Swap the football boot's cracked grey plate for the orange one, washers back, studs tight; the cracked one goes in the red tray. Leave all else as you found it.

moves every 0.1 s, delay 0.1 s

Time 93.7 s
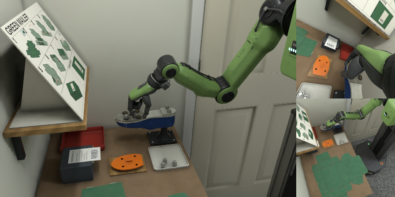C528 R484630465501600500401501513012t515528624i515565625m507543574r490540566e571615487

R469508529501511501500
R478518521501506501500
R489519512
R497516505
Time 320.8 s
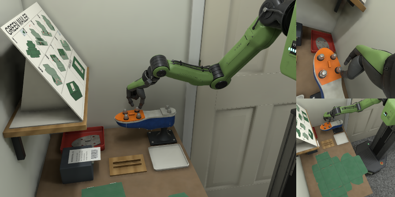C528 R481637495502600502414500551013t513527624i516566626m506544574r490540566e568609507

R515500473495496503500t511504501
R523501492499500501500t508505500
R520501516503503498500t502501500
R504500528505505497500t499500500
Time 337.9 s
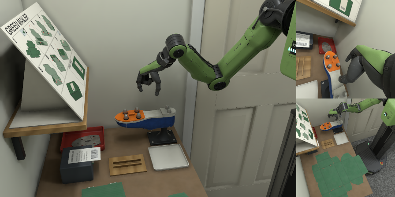C528 R495615484500600500414501550038t515511624i515583625m506544574r490540566e567609505

done
